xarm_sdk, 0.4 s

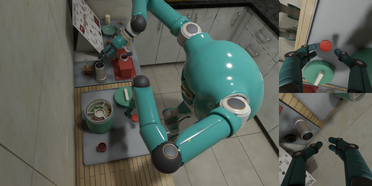R 539 -188 214, 70 8 -71, 45 71 53, 15, tips 0 -16 146, 12 16 147, -12 16 147. L 413 56 56, 1 0 -100, 94 34 1, 47, tips 0 32 145, 12 -32 147, -12 -32 146. Base. Camera 557 506 869, -18 -57 -80, -98 20 8
right.set_servo_cartesian([538.9, -187.8, 213.9, 143.0, 27.6, 128.4])
right.set_gripper_position(102)
right.move_thumb(0.0, -16.4, 145.5)
right.move_index(11.5, 15.7, 146.9)
right.move_middle(-11.5, 15.9, 146.9)
left.set_servo_cartesian([412.9, 55.7, 56.0, 179.5, 0.3, 110.1])
left.set_gripper_position(317)
left.move_thumb(0.0, 32.4, 145.0)
left.move_index(11.5, -31.5, 146.6)
left.move_middle(-11.5, -31.7, 146.4)
base.move(0.0, 0.0, 0.0)

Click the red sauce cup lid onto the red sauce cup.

right.set_servo_cartesian([538.9, -187.9, 213.9, 143.0, 27.6, 128.4])
right.set_gripper_position(100)
right.move_thumb(0.0, -16.5, 145.6)
right.move_index(11.5, 15.9, 146.8)
left.set_servo_cartesian([415.8, 56.4, 26.5, 179.5, 0.3, 110.1])
left.set_gripper_position(254)
left.move_thumb(0.0, 28.4, 145.0)
left.move_index(11.5, -26.5, 146.6)
left.move_middle(-11.5, -26.7, 146.4)
base.move(0.0, 0.1, 0.0)
